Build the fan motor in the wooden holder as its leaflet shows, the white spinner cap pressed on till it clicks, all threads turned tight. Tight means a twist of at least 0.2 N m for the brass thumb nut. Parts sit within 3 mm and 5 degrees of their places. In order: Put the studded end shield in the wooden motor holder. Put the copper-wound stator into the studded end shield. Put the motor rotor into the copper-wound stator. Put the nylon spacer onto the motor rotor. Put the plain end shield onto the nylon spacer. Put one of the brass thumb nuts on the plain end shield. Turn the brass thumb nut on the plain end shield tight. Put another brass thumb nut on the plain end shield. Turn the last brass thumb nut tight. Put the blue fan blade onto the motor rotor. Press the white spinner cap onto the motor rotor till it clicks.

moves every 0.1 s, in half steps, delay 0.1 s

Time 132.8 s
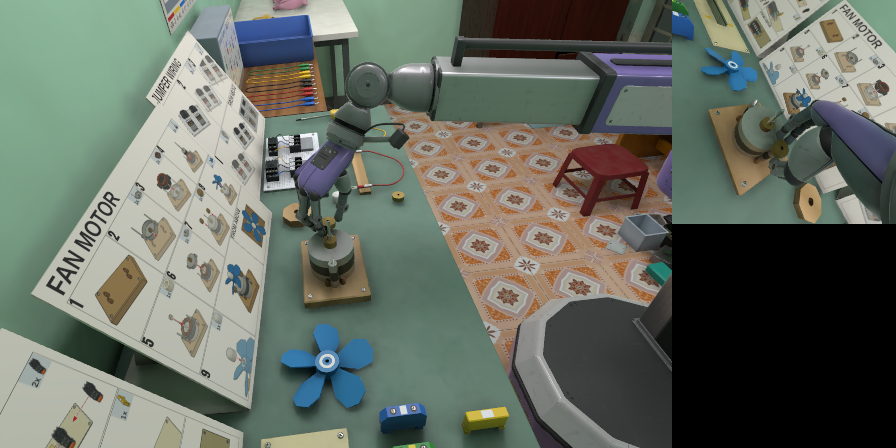C541 R489614384500600500423500436029t515525622i524570623m506570623r491532578l482532570e534566404

Rt500505500i500491500m500495500
Rt500500499i500496500m500495500
Rt500503499i499501500m500499500
Rt502516494i498495498m499494497r500499498l501500499
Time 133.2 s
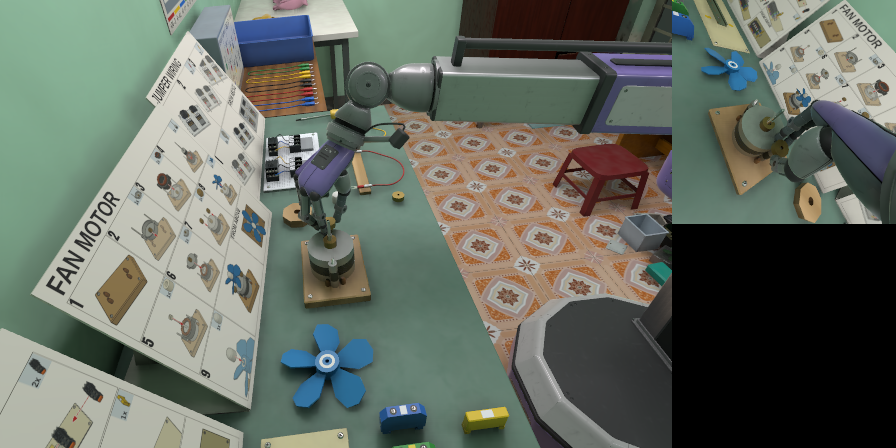C541 R489614384500600500423500436020t515529623i525564623m507565623r491532578l482532570e534566404

Rt503528488i498488496m499488494r500499496l501499496
Rt503526489l502499496
Rr500499496l502499496
R502496500500502500500i498488497r500499496l502500496
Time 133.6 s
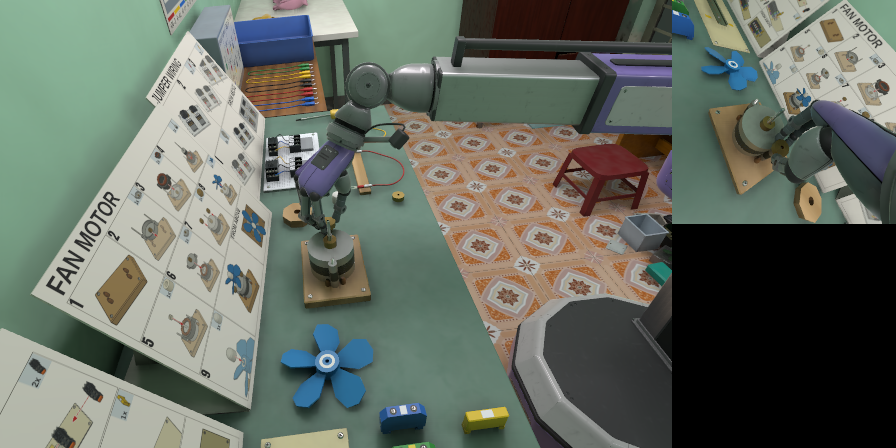C541 R490614385500600500423500436017t514532621i524564622m506563622r492531575l483531566e534566404

R502496500500518500500r500499496l501499496
R502496500500536500500r500499496l501499496
R502496500500548500500t505526489i498487496m499488495r500499496l501499496
R500496502500550502500t507529487i498486496m499486494r500499496
